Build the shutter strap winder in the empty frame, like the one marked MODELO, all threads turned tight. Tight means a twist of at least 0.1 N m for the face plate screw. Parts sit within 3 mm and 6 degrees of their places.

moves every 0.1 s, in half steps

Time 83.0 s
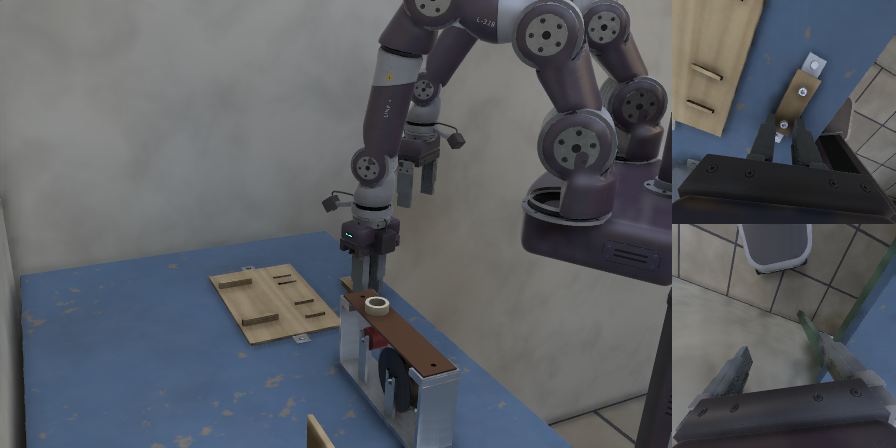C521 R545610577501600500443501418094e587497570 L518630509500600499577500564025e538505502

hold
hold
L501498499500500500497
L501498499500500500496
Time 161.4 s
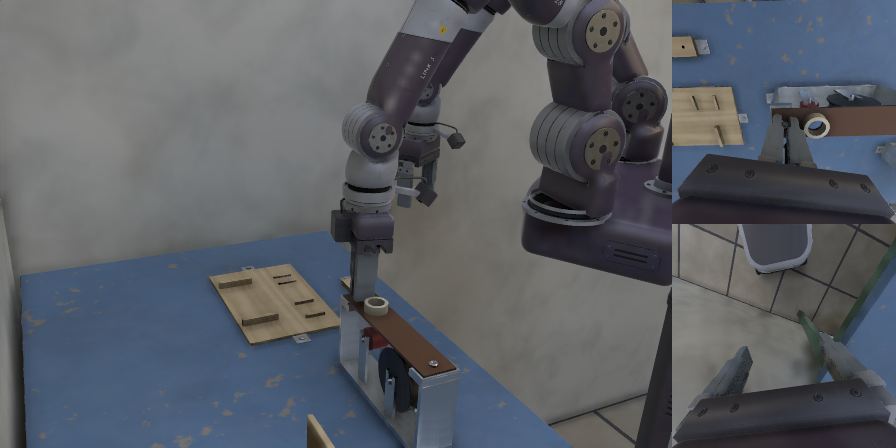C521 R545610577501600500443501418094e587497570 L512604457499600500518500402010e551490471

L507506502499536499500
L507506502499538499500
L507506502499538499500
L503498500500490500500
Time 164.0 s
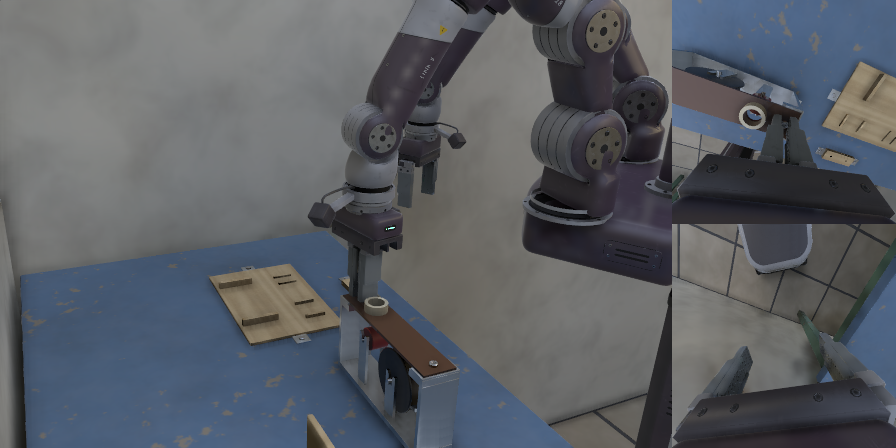C521 R545610577500600500443500418094e587497570 L512604457500600500445500583010e550490470

hold
hold
L500500500499502501510
L500496500499502501507
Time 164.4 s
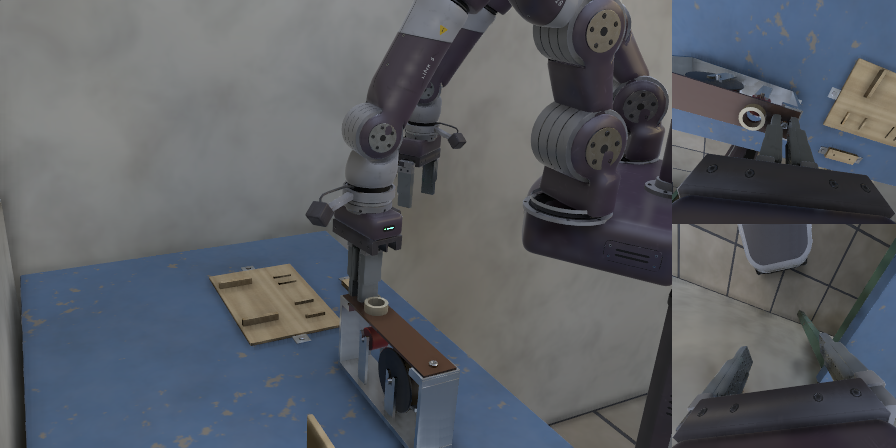C521 R545610577500600500443500418094e587497570 L512604457500600500447500585019e550490471

hold
L503496500
hold
hold
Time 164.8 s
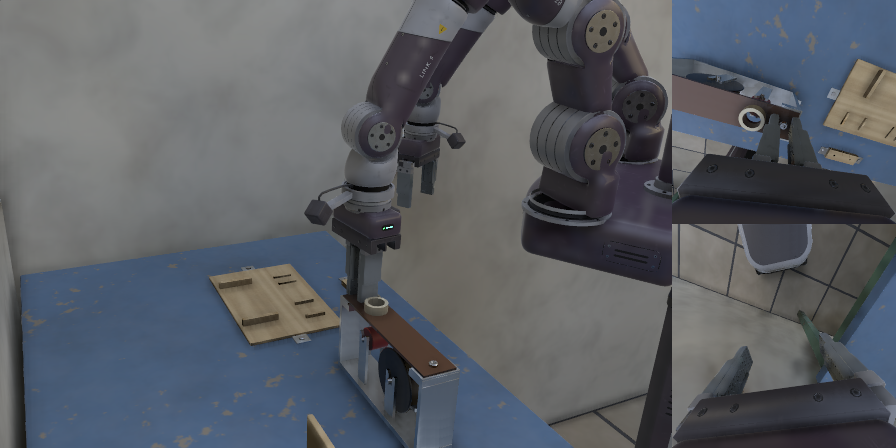C521 R545610577501600500443501418094e587497570 L512604457499600499447500585017e551490471

hold
hold
L503482500
L506462500501500499506
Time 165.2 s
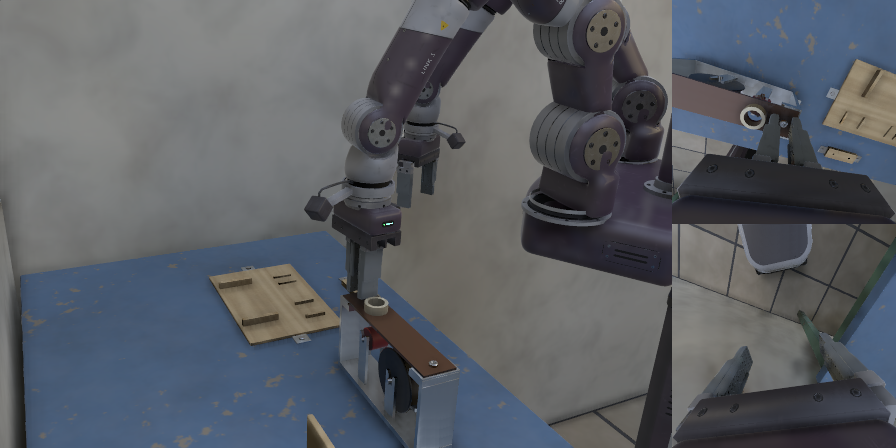C521 R545610577501600500443501418094e587497570 L512602457499600499447500585017e552489471

L515442505
L528430509500500500519
L550434516
L569446524500500500514
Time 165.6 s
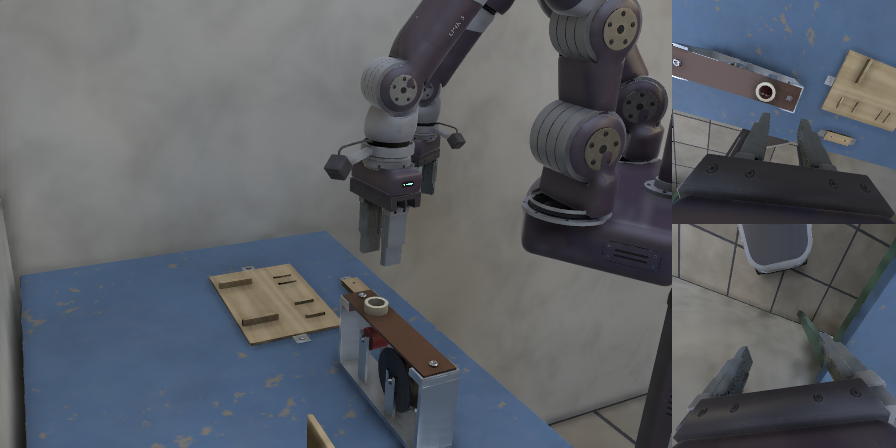C521 R545610577501600500443501418094e587497570 L519589460499600500447500585052e564482475

L574458527501500499500
Re500502500 L569466524501500499507e564472522
Re500504500 L555476517e546476514
L538484511
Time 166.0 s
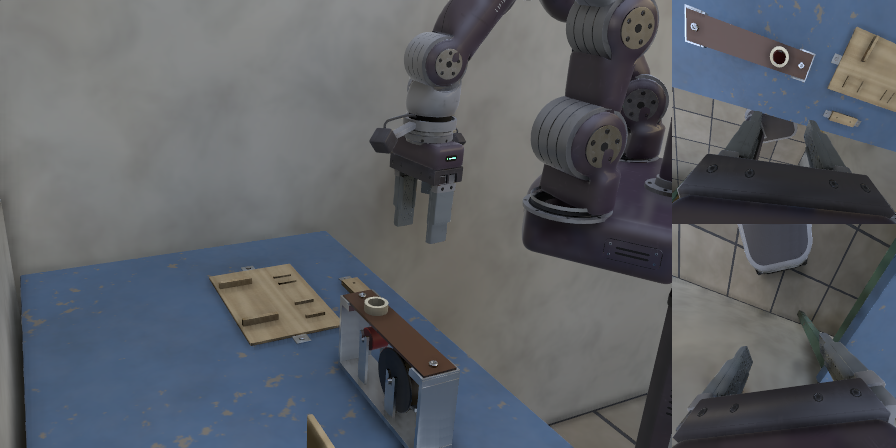C521 R545610577501600500443501418094e587497570 L531583464499600500447499585060e578476480

L520492506
L508496503
hold
hold
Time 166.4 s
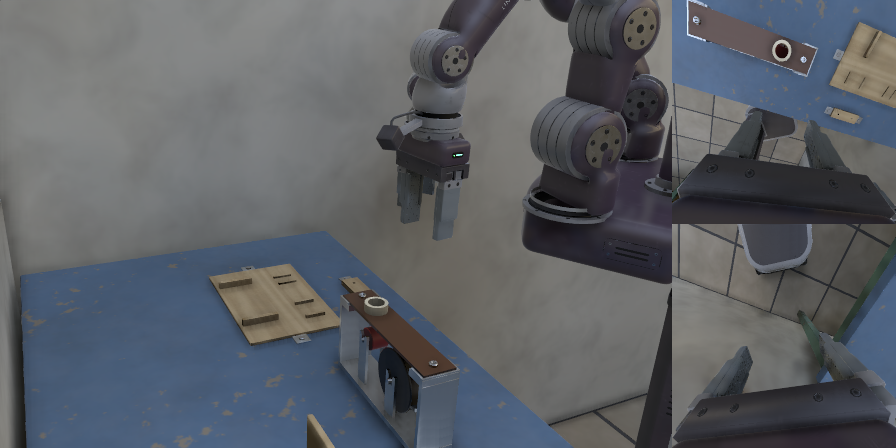C521 R545610577501600500443501418094e587497570 L533582465500600500447500585060e581476481

hold
hold
hold
hold
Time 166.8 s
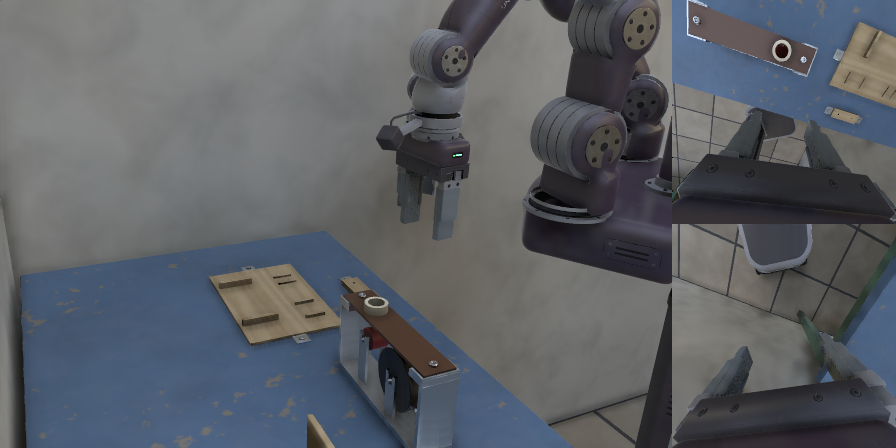C521 R545610577501600500443501418094e587497570 L533582465500600500447500585060e580476481

done
